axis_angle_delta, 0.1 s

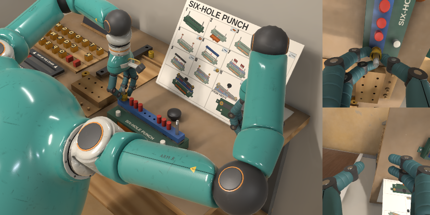R 381 -413 213, 0 0 -100, -25 97 0, 40, tips 0 -29 146, 12 28 146, -12 28 146. L 370 37 86, 0 0 -100, -99 -13 0, 7, tips 0 14 145, 12 -15 147, -12 -3 145. Base. Camera -308 -796 909, 55 54 -64, 71 -71 1

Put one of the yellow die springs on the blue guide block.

right position: 0.0 0.0 0.0; gripper: 4.0; thumb: 0.0 0.0 0.0; index: 0.0 0.0 0.0; middle: 0.0 0.0 0.0
left position: 0.0 0.0 0.0; gripper: 1.0; thumb: 0.0 0.2 -0.1; index: 0.0 -0.2 -0.1; middle: 0.0 -0.3 0.0
